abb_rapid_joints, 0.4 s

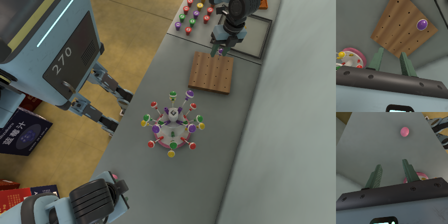R joints 111 67 -101 115 90 -85 -8, 409 -344 1008, -1 0 -100, -82 57 0, 50. L joints 101 42 -93 76 99 -83 -23, 546 275 983, -8 -15 -99, 83 54 -15, 41. Torso joints 491. Base. Camera 532 -232 1609, -13 29 -95, 93 37 -1
T_ROB_R: MoveAbsJ [110.6,67.4,-100.8,115.1,90.4,-85.0,-8.0], vmax, fine, tool0;
T_ROB_R: g_MoveTo 50.4;
T_ROB_L: MoveAbsJ [101.1,42.2,-93.2,76.3,99.1,-83.4,-23.5], vmax, fine, tool0;
T_ROB_L: g_MoveTo 41.3;
Set_torso [490.6];
Set_base [0.0,0.0,0.0];

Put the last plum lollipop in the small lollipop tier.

T_ROB_R: MoveAbsJ [110.5,67.4,-100.8,115.0,90.4,-85.0,-8.0], vmax, fine, tool0;
T_ROB_L: MoveAbsJ [98.4,45.4,-97.7,72.6,91.0,-77.9,-29.4], vmax, fine, tool0;
Set_base [-0.1,0.0,0.0];
